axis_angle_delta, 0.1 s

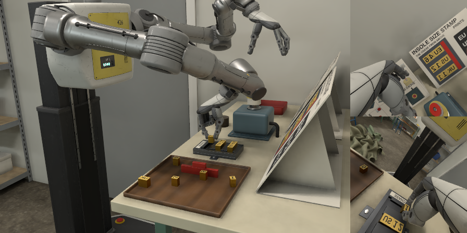R 473 46 48, 5 0 -100, -100 0 -5, 5, tips 16 34 134, 17 63 135, 7 49 68, -11 46 60. L 592 284 304, 0 0 -100, -100 0 0, 104, tips 9 10 133, 25 -112 135, 6 -113 135, -11 -113 131. Base. Camera 902 -974 435, -46 84 -28, 88 47 -4

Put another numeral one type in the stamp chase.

right position: -0.1 0.0 -0.3; rotation: 0.13 -0.95 0.28 1.7; gripper: 0.0; thumb: 0.1 1.4 -0.4; index: 0.2 -1.3 -0.5; ring: 0.0 0.0 0.0
left position: -0.1 0.0 0.0; rotation: 0.63 -0.77 0.02 0.1
base: 0.0 0.0 0.0
